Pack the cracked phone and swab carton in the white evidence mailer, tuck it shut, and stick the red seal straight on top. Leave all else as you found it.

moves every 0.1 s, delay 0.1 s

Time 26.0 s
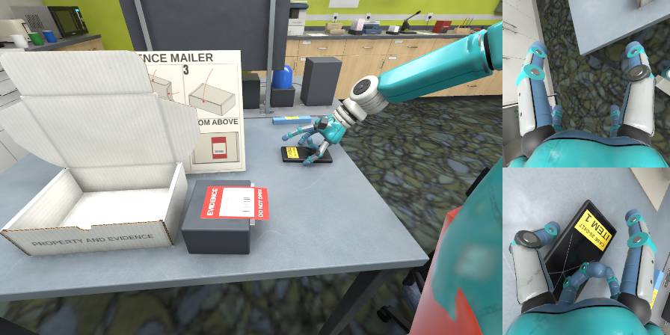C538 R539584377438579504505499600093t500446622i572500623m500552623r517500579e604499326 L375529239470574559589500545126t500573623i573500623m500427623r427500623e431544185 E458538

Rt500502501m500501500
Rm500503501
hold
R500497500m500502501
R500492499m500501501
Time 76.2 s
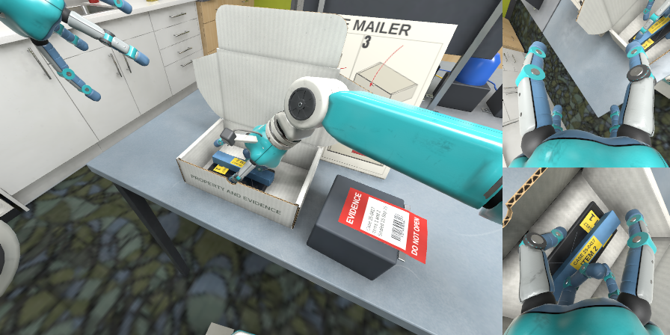C546 R496580329449583525544500590073t500456624i572500623m500542623r517500577e565523258 L445526338533574558587500451126t500573623i573500623m500427623r427500623e434542262 E514546

Rr500500501
R500498499r501500505
R500490499r502500506
R500479499r501500506e509496504
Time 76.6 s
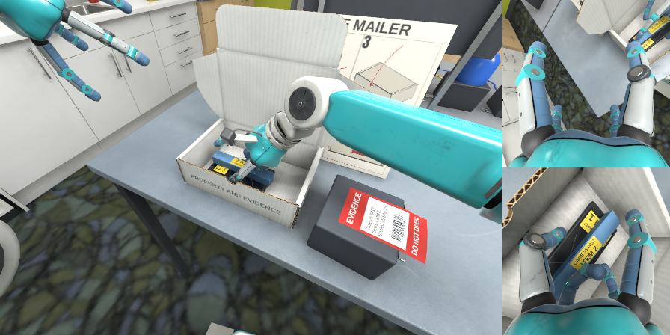C546 R496579329449583525544500590073t500456624i572500623m500542623r517500578e565523258 L445526338533574558587500451126t500573623i573500623m500427623r427500623e434542262 E514546

R499466499t500501500m500501500r500500501
R498458498r500500499
R497453493r500500498
R495452489
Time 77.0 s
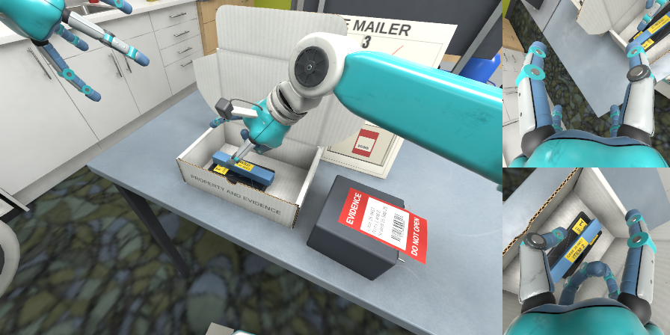C546 R496567328449582525544500590073t500456624i572500623m500542623r517500581e569521260 L445526338533574558587500451126t500573623i573500623m500427623r427500623e434542261 E514546

R495461490r500500499
R496475493t500501499
R498487496
hold
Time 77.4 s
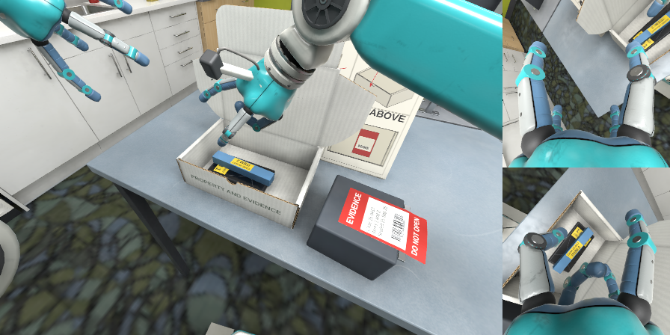C546 R494551324449583525544500590072t500457623i572500623m500542623r517500579e572519261 L445526338533574558587500451126t500573623i573500623m500427623r427500623e434542261 E514546

hold
hold
R503498498502505499500t500491500i480500500m500510500r476500532 L500505508501502499500
R508498496503512498500t500482501i488500500m500518500r429500545 L500513519502506498500
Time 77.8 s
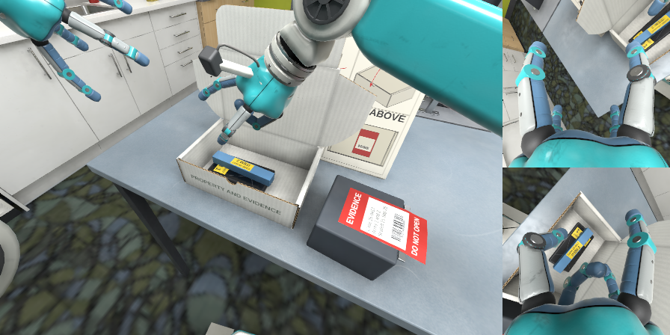C546 R494550324450583525545500589072t500457623i572500623m500543623r517500580e572519261 L445526338533574559587500451126t500573623i573500623m500427623r427500623e434542261 E514546

R514498493504520497500t500475500i500500499m500525500r421500539 L500523533504510497500
R519496491505526496500t500479500i514500499m500523499r428500515 L500530543505512497500
R522496490506530495500 L500534548505513496500
R523496490506533494500t500494499m500506499e496513487 L501532547506513496500
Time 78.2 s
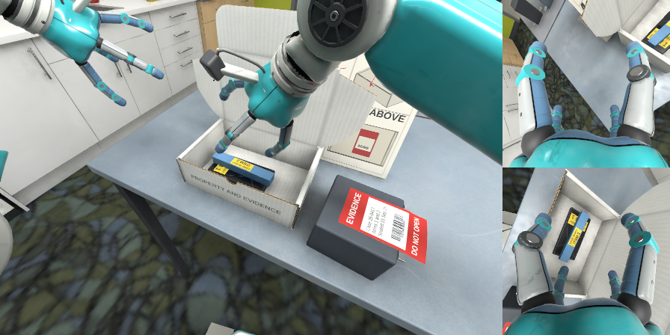C546 R502549322465582545571492570126t500431624i570500623m500569624r439500626e575524256 L445538354545570556579499438126t500573623i573500623m500427623r427500623e431541264 E514546

R522496490504534493500t500498500i501500500r493500498e490509491 L500525536505510497500
R522495490503533492500e484506494 L500516524503507498500
R521495491502531491500e481503497 L500506511
R519496492501529492500e481501500 L500501503501501499500
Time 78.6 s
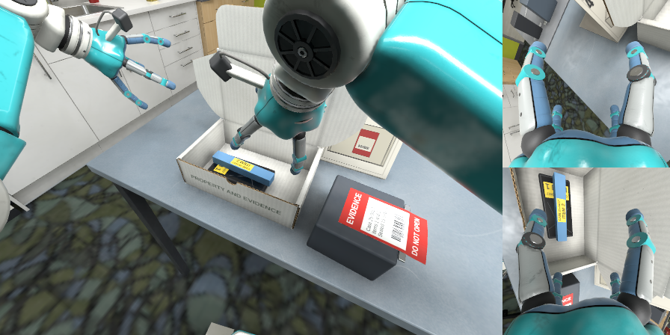C546 R512548318500581558594480529126t500427623i573500623m500573623r428500623e571528251 L446548368555565553569500428126t500573623i573500623m500427623r427500623e427537272 E514546

R515497493500522494500e485500501
R510498496500514496500e490499501
R505498498500507498500e495499501
R501498499500503499500
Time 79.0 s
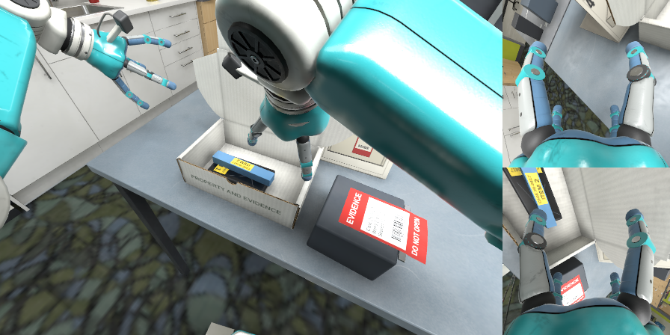C546 R519547316523580555596472500126t500427623i573500623m500573623r427500623e565529251 L446548368556564553569500428126t500573623i573500623m500427623r427500623e427537273 E514546

R499499499
hold
R500499499
hold
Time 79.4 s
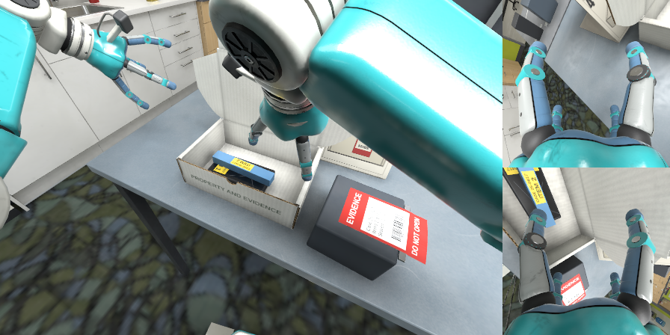C546 R519547316524580555596472499126t500427623i573500623m500573623r427500623e564528252 L446548368556564553569500428126t500573623i573500623m500427623r427500623e427537273 E514546

R502502503 L501499502
R506507509 L504500507
R508511511 L508500514
R508513510 L512501520
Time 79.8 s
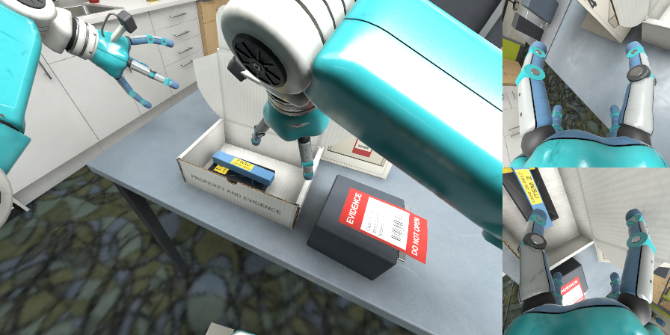C546 R520550319524580555596472499126t500427623i573500623m500573623r427500623e565528252 L447548370556564553569500428126t500573623i573500623m500427623r427500623e427536274 E514546

R505513507 L514501524
R502512503 L515502526
R501511500 L516502521
R501509500 L517501512
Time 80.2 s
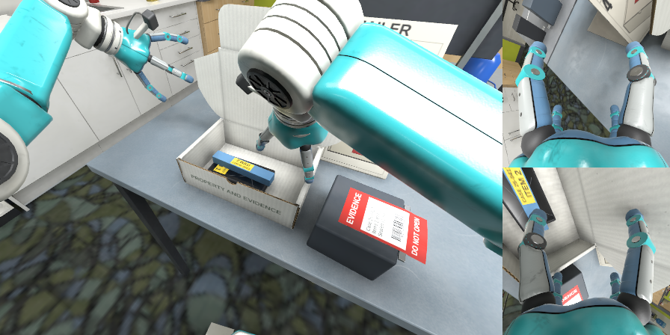C546 R522556321524580555596472499126t500427623i573500623m500573623r427500623e566529251 L453550381556564553569500428126t500573623i573500623m500427623r427500623e429531282 E514546

R500510500 L517500503
R501513500 L514500497
R502514500 L509500496
R502514501
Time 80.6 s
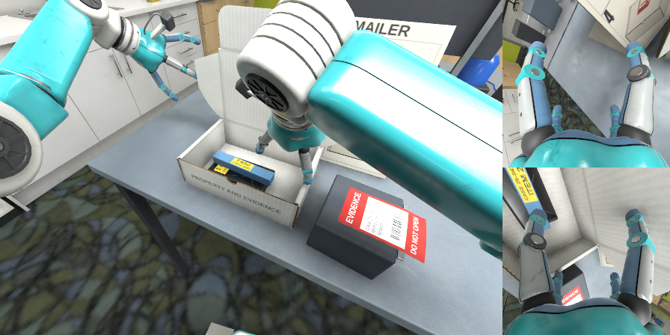C546 R522557321524581553596471501126t500427623i573500623m500573623r431500624e565529251 L460550382556564553569500428126t500573623i573500623m500427623r427500623e433530284 E514546

Rr495500499
Rr493500499
Rr492500498
Rr491500497
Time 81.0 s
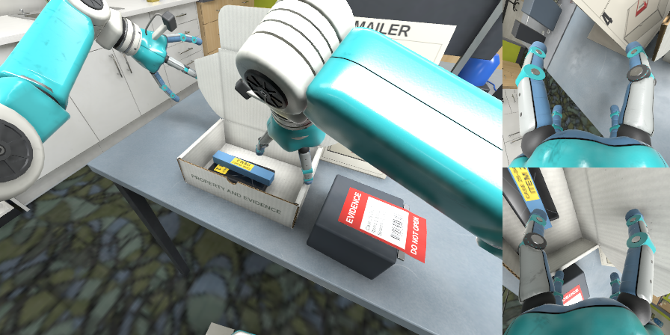C546 R522557321524582552596471501126t500427623i573500623m500573623r432500625e565529251 L460550382556564553569500428126t500573623i573500623m500427623r427500623e433530284 E514546

hold
Rr490500496 L501500503
Rr489500495
hold
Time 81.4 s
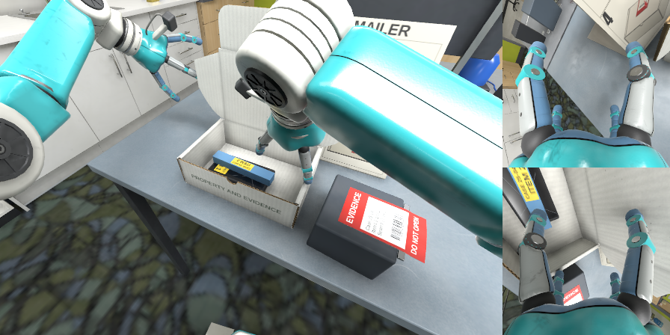C546 R522557321524582552596471501126t500427623i573500623m500573623r431500625e565529252 L460550382556564553569500428126t500573623i573500623m500427623r427500623e433530284 E514546

Rr488500494 L500500501
Rr488500494
Rr487500494 L500500499
Rr487500494 L499500492
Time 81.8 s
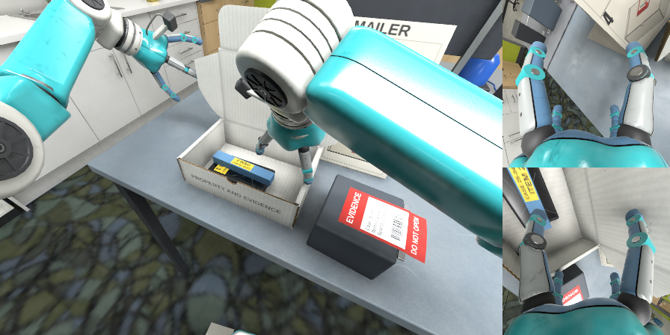C546 R522557321524582552596471501126t500427623i573500623m500573623r431500624e565529251 L460550382556564553569500428126t500573623i573500623m500427623r427500623e433530284 E514546

R502512501r486500494 L497500484
L496500478
Rr485500494 L497501475
R502511500 L499502474
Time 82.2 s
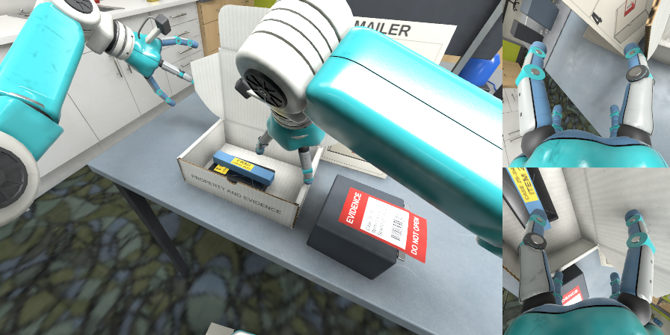C546 R522557322524582552596471501126t500427623i572500624m500573623r430500624e565529251 L459550375555564553569500428126t500570624i573500623m500427623r427500623e433533278 E514546

Rr485500493 L502502475t500503499
Ri502500499r484500492 L506501476
L511501477t500504498
Ri503500498r484500491 L517502480500499499500
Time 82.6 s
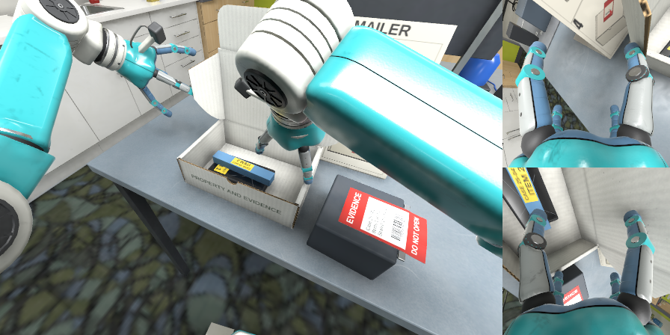C546 R522556322524581553596471501126t500427623i571500624m500573623r429500625e565529251 L460551364556564553569500428126t500571624i573500623m500427623r427500623e434539269 E514546

R503511500i504500498 L521503483499498497500t500504498
Rr483500491e507504495 L524504488499497495500
Rr483500491 L525505494499497494500t500505498
Ri504500499 L526505501499497494500
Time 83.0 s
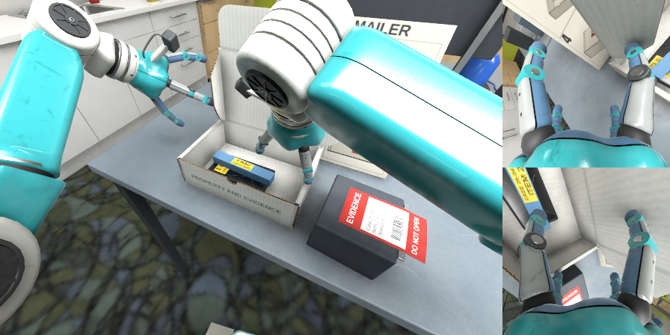C546 R522556322524581553596471501126t500427623i572500623m500573623r428500623e565529252 L469552357557561555572495431126t500571623i573500623m500427623r427500623e440541261 E514546

R502510499i503500499 L525504507499497494500
Ri501500500r483500491 L522502513500497496500
Ri498500501 L517500515500498498500
L512500516500499499500t500501500
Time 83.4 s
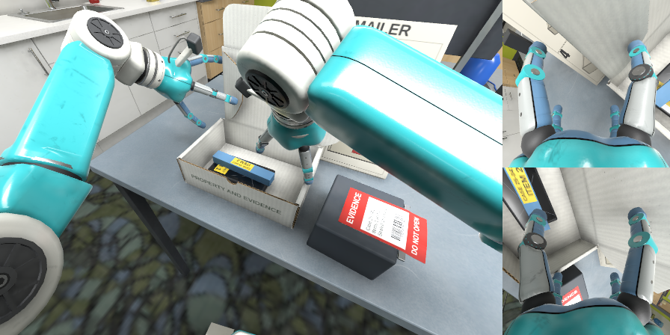C546 R522556322524581553596471501126t500427623i575500622m500573623r428500623e566529252 L478554360559558556574489433126t500575622i573500623m500427623r427500623e446540261 E514546

Ri498500501 L508499513
R502509498 L501496501t500499501
R502507498 L494493486t500498501
R500500496 L488489473t500497501
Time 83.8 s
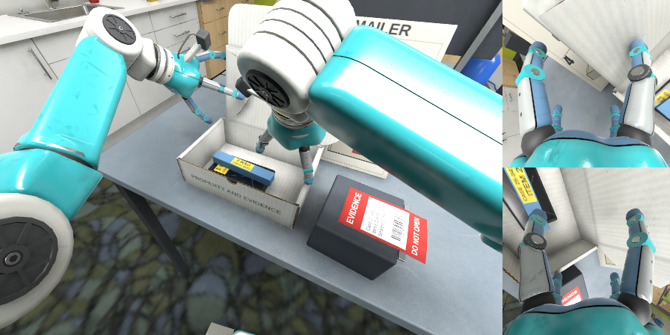C546 R522556322524581553596471501126t500427623i573500623m500573623r427500623e566529252 L480553363559557556574489434126t500576622i573500623m500427623r427500623e447539264 E514546

R501491493r484500492 L484484466500500501500t500497501e501508474
R508481489506501503500r498500499 L483480463500501502500
R519479484508501505500r511500506 L485479463501502505500e488508479
R536484479511502509500r514500507 L497484466501505514500e482507486
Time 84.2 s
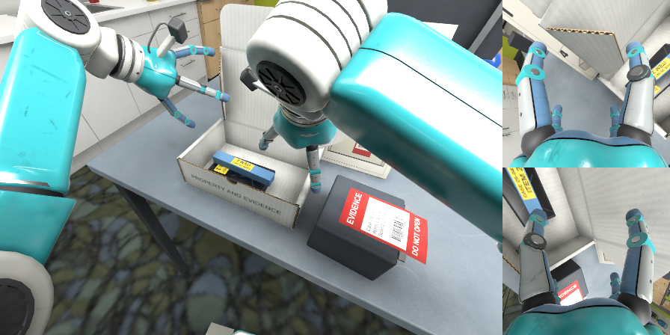C546 R523553319523580556596473499126t500427623i573500623m500573623r413500616e568530250 L475547351559558556574490433126t500573623i573500623m500427623r427500623e447542253 E514546

R550489475514503512500 L509491471501507523500e488504494
R558493473515504513500e560513446 L519497478502507527500
R560495475514504512500e559506440 L521500483502507527500
R557496486511502509500e552496450 L517501488501505521500
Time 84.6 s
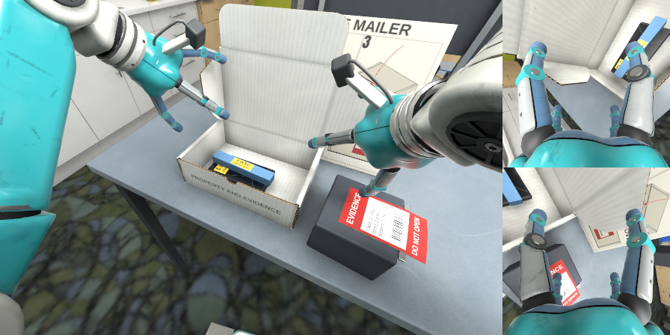C546 R546547308512570571599492491126t500427623i573500623m500573623r426500622e589536233 L478544337541574553566516427126t500573623i573500623m500427623r427500623e443544250 E514546

R553498498506501505500e543489465 L511501493501503514500
R541500505503501502500e529488481 L505500497500502507500
R527501506 L501499499500501502500
R512500504
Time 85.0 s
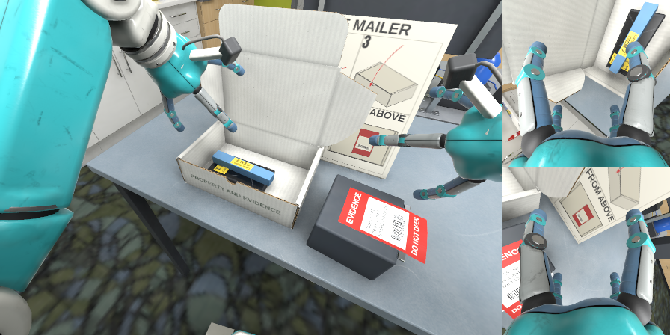C546 R564547307508564576599500489126t500427623i573500623m500573623r427500623e608533217 L482544335530580553559528424126t500573623i573500623m500427623r427500623e444543252 E514546

R503499501
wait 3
L500499499
L500499498
hold
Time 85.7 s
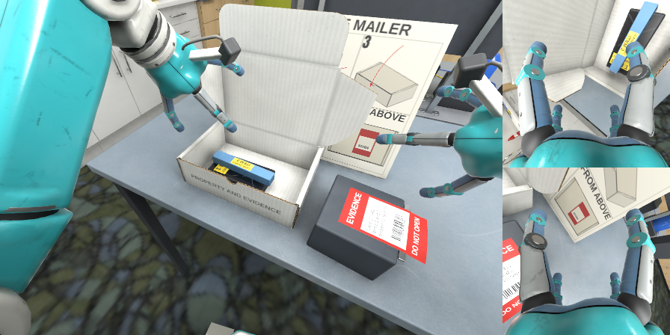C546 R568547308509564576599500489126t500427623i573500623m500573623r427500623e610532216 L482544335530580553559528424126t500573623i573500623m500427623r427500623e444543252 E514546

hold
hold
R502499505 L503506506
R506499511 L505514512
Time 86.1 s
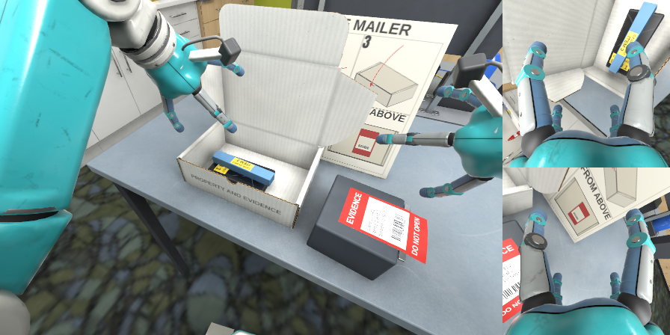C546 R568547308509564576599500489126t500427623i573500623m500573623r427500623e610532216 L482544334530580553559528424126t500573623i573500623m500427623r427500623e444543252 E514546

R509499519 L506519515
R511500524 L505520514
R512500526e504492517 L503517509
R512499526 L501514503
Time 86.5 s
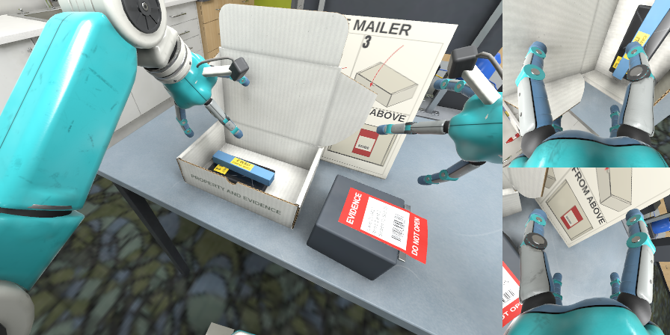C546 R571547316509564576599500489126t500427623i573500623m500573623r427500623e610530220 L484552340530580552559528424126t500573623i573500623m500427623r427500623e444543253 E514546

R505499522 L500512500
R496499517 L500510500
R490499511 L500512499
R490499508 L500515500
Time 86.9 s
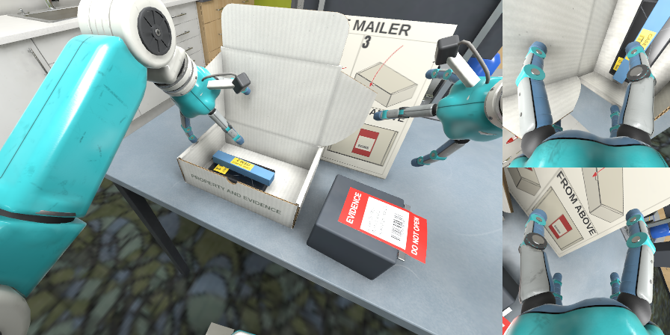C546 R573548326509564576599500488126t500427623i573500623m500573623r427500623e609528228 L484556341529580553558529424126t500573623i573500623m500427623r427500623e443543253 E514546

R493500504 L500515500
hold
hold
R500499502 Lr497500499
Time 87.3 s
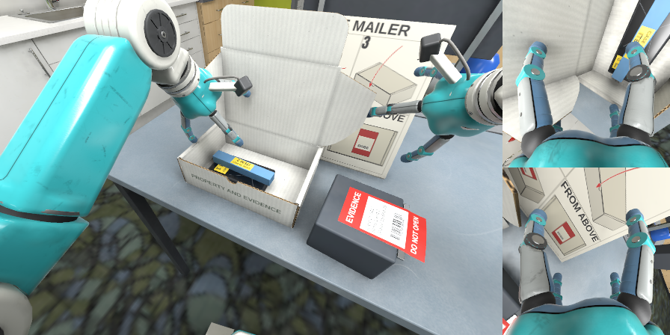C546 R570548328509564576599500489126t500427623i573500623m500573623r427500623e607529230 L484557341527581553557531424126t500573623i573500623m500427623r430500624e444543254 E514546

R499499501 Lr496500499
R494500496 L500512501
R488500489e498503495 L500511501r495500499
R484500484
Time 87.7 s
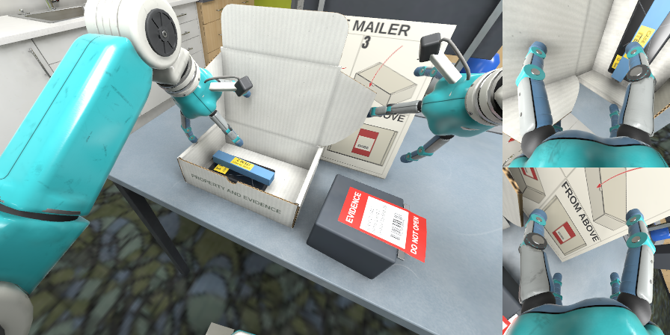C546 R569548327509564576599500489126t500427623i573500623m500573623r427500623e606529230 L484557341526581552557531424126t500572623i573500623m500427623r430500624e444543254 E514546

R482501482 L500511501r494500498
R479501484t500497498
R477500486
R474501490t500496498 Li502500499
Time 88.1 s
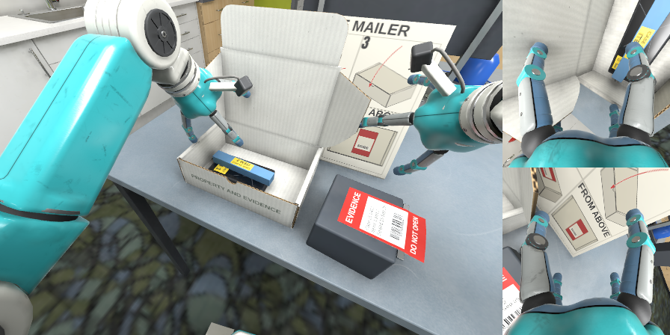C546 R563548319509564576599500488126t500430625i573500623m500573623r427500623e604532227 L484557341527581553557531424126t500572623i571500624m500427623r429500624e443543254 E514546

R473501496t500495498e484506507 Lr494500497
R472501502501501501500e482505510
R473501507502502503500t500495498 Li503500499r493500497
R476502512503503504500 L500511500
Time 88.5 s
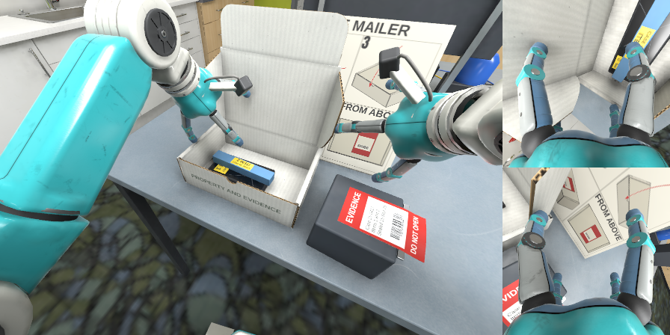C546 R552548316509563577599501488126t500428623i573500623m500573623r427500623e597535228 L484557341527581553557531424126t500572623i572500623m500427623r429500624e443543254 E514546

R478502517504504504500 L500511500
R484501521505504504500 Lr493500497
R491501524504503504500e488498512
R498500525503502503500t500497499e494496514
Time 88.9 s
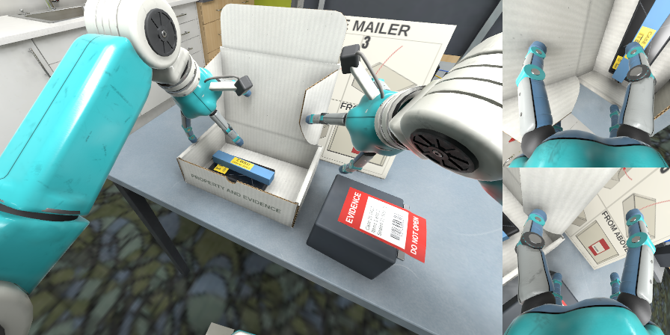C546 R543549323509560580598508483126t500427623i573500623m500573623r427500623e587537232 L484557342527581553557531424126t500572623i573500623m500427623r428500624e444543254 E514546

R502500523e497495513 Li499500500
R505500520501501501500t500499500e499495510
R506500516
R504499510t500502501
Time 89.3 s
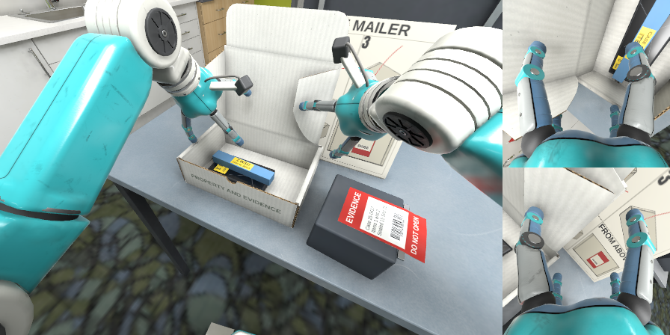C546 R543549332509557581598511481126t500423622i573500623m500573623r427500623e586535237 L484557342527581553557531424126t500572623i573500623m500427623r427500623e444543254 E514546

Rt500503501
R501500502t500504502 Lr493500497
Rt500504502
R500500500t500508501i496500500m500495500r505500500
